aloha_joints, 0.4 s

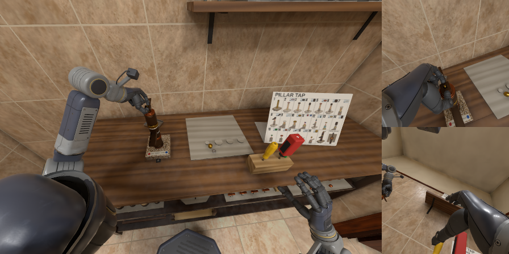R joints 84 -6 -34 87 127 -103 -97, 377 -236 175, 70 71 7, -12 2 99, 96, tips 15 -12 123, 21 106 124, 4 106 125, -13 107 122, -28 104 102. L joints 69 66 -43 108 61 -96 47, 486 343 284, 20 -36 -91, -90 -43 -3, 12, tips 18 -28 107, 18 -64 108, 6 -45 63, -10 -43 56, -22 -42 51. Torso joints 548. Base. Head 18 44. Camera 111 27 614, 68 22 -70, 31 -95 0
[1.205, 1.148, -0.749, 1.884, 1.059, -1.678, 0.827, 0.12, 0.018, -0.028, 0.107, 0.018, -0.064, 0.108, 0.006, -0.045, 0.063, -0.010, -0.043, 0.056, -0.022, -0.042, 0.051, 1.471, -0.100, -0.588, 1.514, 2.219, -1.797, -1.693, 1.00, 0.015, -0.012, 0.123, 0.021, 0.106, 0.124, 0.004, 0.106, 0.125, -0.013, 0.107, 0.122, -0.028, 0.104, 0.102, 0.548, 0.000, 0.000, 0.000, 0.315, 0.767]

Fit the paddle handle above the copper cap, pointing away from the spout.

[1.226, 1.119, -0.768, 1.888, 1.066, -1.636, 0.792, 0.00, 0.018, -0.036, 0.104, 0.020, -0.055, 0.103, 0.006, -0.045, 0.063, -0.011, -0.042, 0.056, -0.022, -0.042, 0.051, 1.471, -0.100, -0.588, 1.516, 2.220, -1.795, -1.691, 1.00, 0.015, -0.012, 0.123, 0.021, 0.106, 0.124, 0.004, 0.106, 0.125, -0.013, 0.107, 0.122, -0.028, 0.104, 0.102, 0.547, 0.000, 0.000, 0.000, 0.314, 0.767]
